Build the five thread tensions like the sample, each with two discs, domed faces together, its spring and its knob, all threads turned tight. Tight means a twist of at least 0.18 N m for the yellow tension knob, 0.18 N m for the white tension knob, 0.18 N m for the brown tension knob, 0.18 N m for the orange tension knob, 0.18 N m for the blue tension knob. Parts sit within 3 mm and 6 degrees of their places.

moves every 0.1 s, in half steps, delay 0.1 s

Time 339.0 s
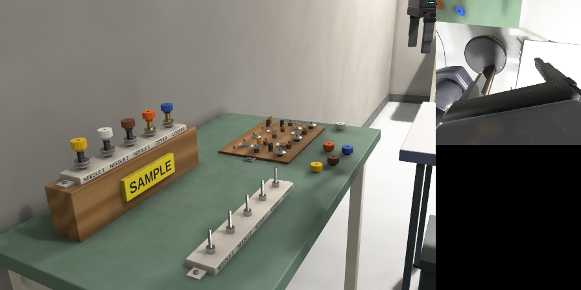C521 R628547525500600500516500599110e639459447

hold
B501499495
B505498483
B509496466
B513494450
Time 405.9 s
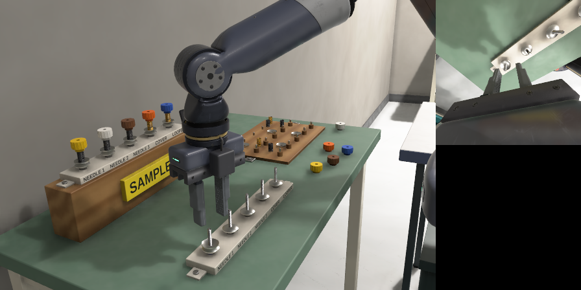C521 R494588397500600500577500564035e565491419

R539482595
R540498600
R539506601
R539508601
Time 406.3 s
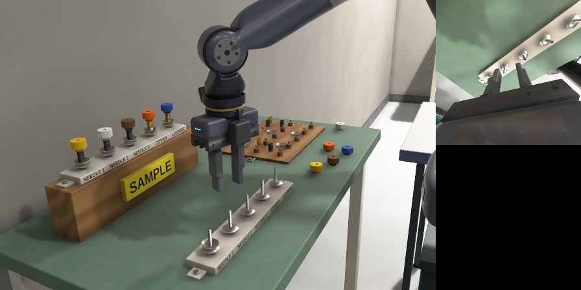C521 R502585417500600500577500564035e572481429

R541510602
R540510600
R539508598
R539508601
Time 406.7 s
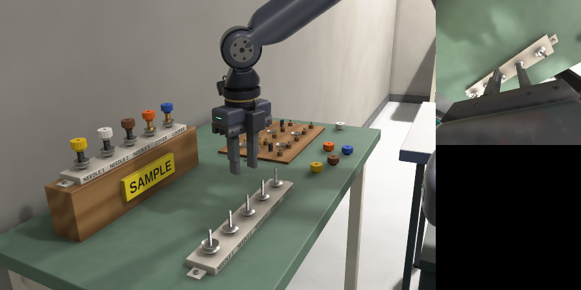C521 R510587439500600500577500564035e577476439

R540508600
R540508600
R539508601
R540510600
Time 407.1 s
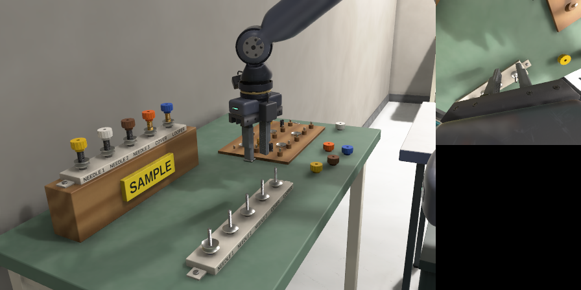C521 R518589461500600499577500564035e580474449

R540510600
R539508598
R538508600
R539508598
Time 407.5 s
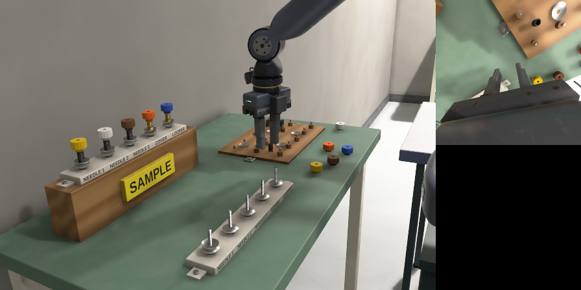C521 R526591482500600499577501564035e583474459

R540510600
R539510598
R535512591
R531514577
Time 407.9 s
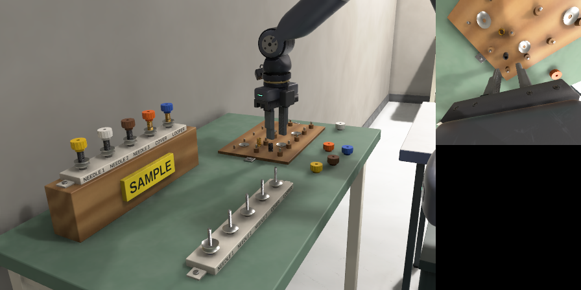C521 R534594503500600499577501564035e586475470

R522516555
R515516531
R507510513
hold
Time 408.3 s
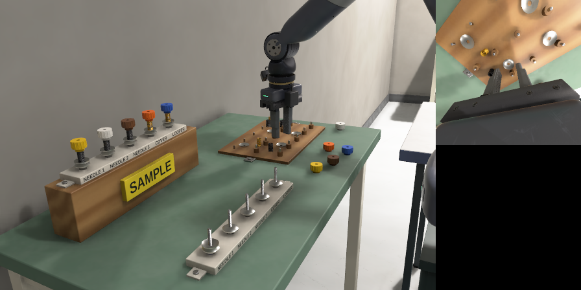C521 R538597514500600499577500564035e586478477

hold
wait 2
R501500499
R500500497
hold
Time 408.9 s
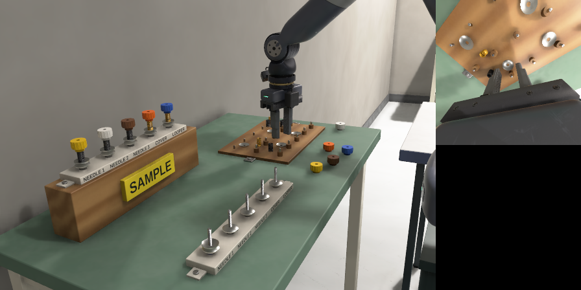C521 R538598514500600500577500564035e586479478

hold
hold
R501522499
R501542499
R501538499
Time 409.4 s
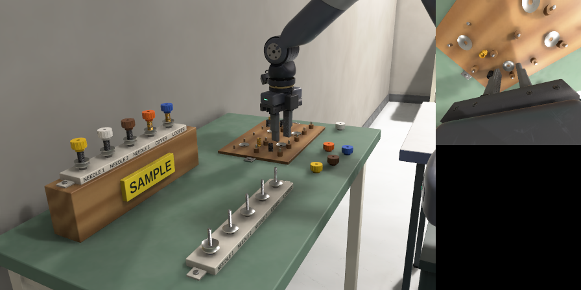C521 R538601513500600500577500564035e585480478

R503520500
hold
R503502500
R503502500500500500483
hold
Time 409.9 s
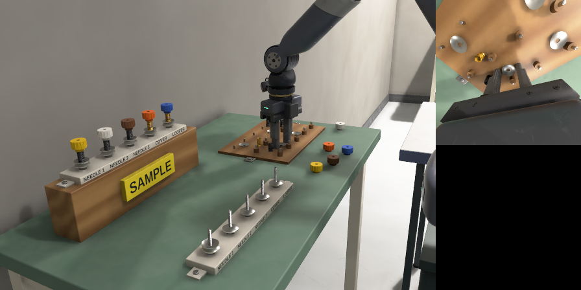C521 R538605513500600500577500564034e583482480

hold
hold
hold
hold
R501494499
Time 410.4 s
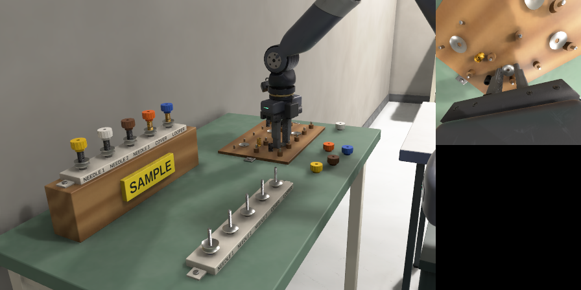C521 R538605513500600500577500564027e583482480

R501480499
R500450494
R495426485
R488420461
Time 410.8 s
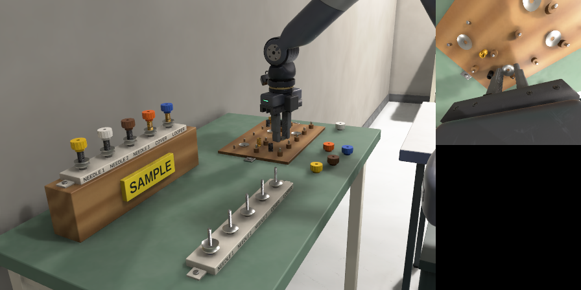C521 R538598512500600500577500564026e585480478

R482430438
R474452417
R470478407
R465494403
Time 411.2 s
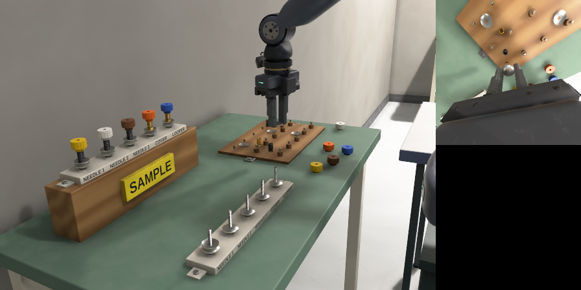C521 R533585498500600500577500564026e590472467

R465500400
R465502398
R467502399
R467502402
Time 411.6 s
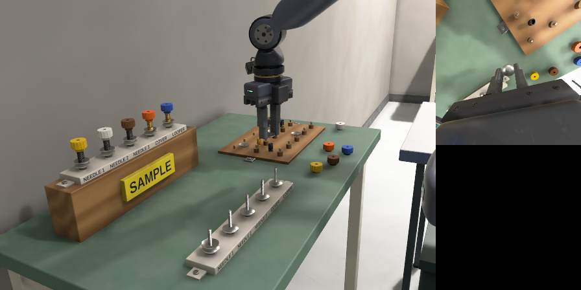C521 R525585476500600500577499564026e587471458

R467502402
R467502402
R465504400
R467504402
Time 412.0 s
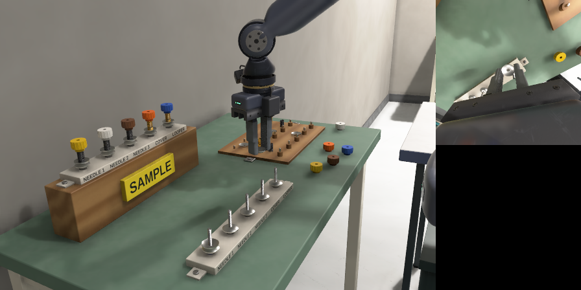C521 R518586455500600500577499564026e583472448

R468502400
R468502400
R467502402
R467502402
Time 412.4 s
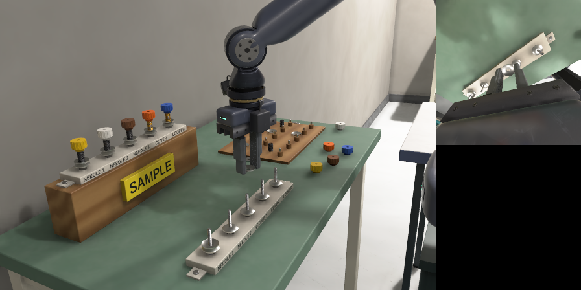C521 R510587433500600501577499564026e578475439

R468504403
R470506410
R476510424
R483512448
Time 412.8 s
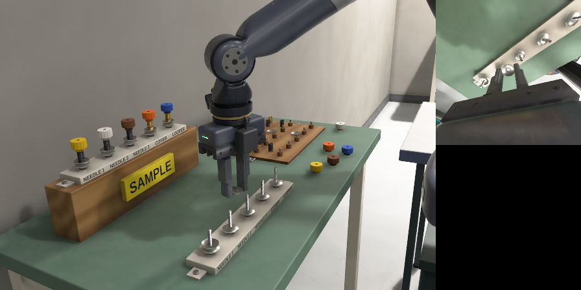C521 R503588413500600501577499564026e572481429

R491514469
R497508486
hold
R501498501
